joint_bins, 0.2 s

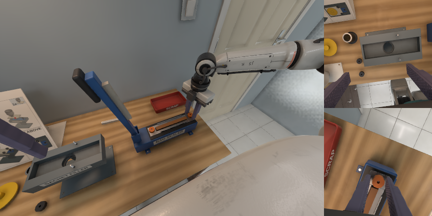R joints 115 63 -124 115 -85 75 125, 405 -307 93, 0 0 -100, -97 -22 0, 35. L joints 117 61 -88 122 115 -104 65, 340 250 272, 0 0 -100, 0 -100 0, 128. Torso joints 328. Base. Head -24 47. Camera 143 -32 517, 62 -28 -73, -41 -91 0

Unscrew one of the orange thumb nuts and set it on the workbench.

128 128 128 128 128 128 128 0 128 128 128 128 128 128 128 255 128 128 128 128 128 128
